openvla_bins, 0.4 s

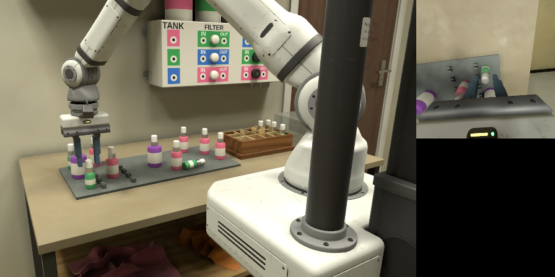R -308 56 901, -1 96 27, -87 12 -48, 32. Base. Camera 382, 2 -96 -26

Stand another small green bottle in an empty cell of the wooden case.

128 129 129 128 126 127 0 128 128 128
